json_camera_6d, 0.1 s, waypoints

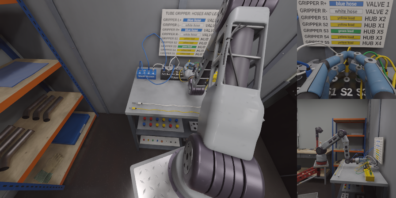R 305 -255 763, 6 -78 62, 100 2 -8, 0, tips 18 -2 146, 18 7 145, -18 12 145, -18 -10 145. Camera 500, 0 -68 -74
{"arm": {"position": [0.305, -0.255, 0.763], "rotation": [-0.049, -0.625, -0.779, 0.997, 0.017, -0.076], "gripper": 0.000, "thumb": [0.018, -0.002, 0.146], "index": [0.018, 0.007, 0.145], "middle": [-0.018, 0.012, 0.145], "ring": [-0.018, -0.010, 0.145]}}

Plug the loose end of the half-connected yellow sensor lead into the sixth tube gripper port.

{"arm": {"position": [0.306, -0.240, 0.780], "rotation": [-0.048, -0.625, -0.779, 0.997, 0.018, -0.076], "gripper": 0.000, "thumb": [0.018, 0.026, 0.126], "index": [0.018, -0.033, 0.116], "middle": [-0.018, -0.027, 0.119], "ring": [-0.018, 0.028, 0.118]}}
